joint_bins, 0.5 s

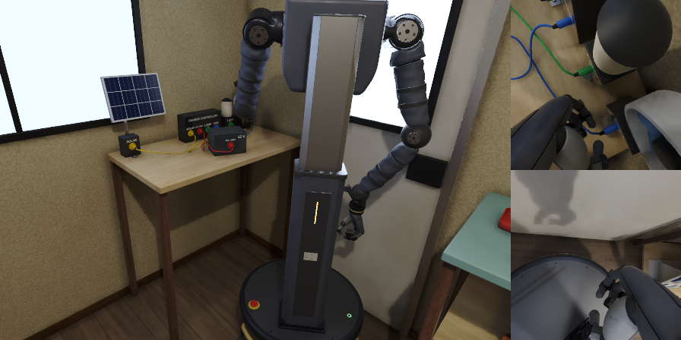R joints -9 21 -61 55 6 -31 131, 101 -150 513, -19 60 -78, 22 -74 -63, 10, tips 17 29 106, 17 65 108, 7 43 74, -10 41 66, -22 39 59. L joints 21 11 -2 80 5 -81 155, 622 315 869, 79 -18 -59, 48 -42 77, 11, tips 18 -29 107, 17 -65 108, 7 -44 69, -10 -41 62, -22 -40 56. Torso joints 815. Base. Camera -1091 112 1319, 91 9 -40, 11 -99 3

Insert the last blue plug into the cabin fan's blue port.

128 128 128 129 127 127 129 28 128 128 128 128 128 128 128 128 128 128 128 128 128 128 128 111 111 114 192 115 87 146 30 128 128 128 128 128 128 128 128 130 128 128 129 128 128 129 128 128 128 128
